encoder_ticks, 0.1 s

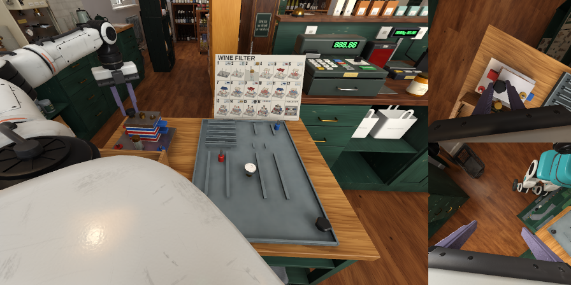R joints 169 54 -141 83 126 -115 17, 360 -421 419, 0 0 -100, 0 100 0, 128. L joints 80 107 -75 69 90 -96 -131, 207 742 145, 0 0 -100, 100 -6 0, 35. Torso joints 388. Base. Head 54 41. Camera 120 68 504, 44 61 -66, 81 -59 0
3976,2660,442,2989,3481,737,2244,128,2962,3262,1198,2831,3076,952,557,35,388,0,0,2048,2663,2518

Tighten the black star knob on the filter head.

3977,2661,442,2989,3481,737,2244,128,2962,3264,1198,2834,3077,952,547,46,388,0,0,2048,2662,2518
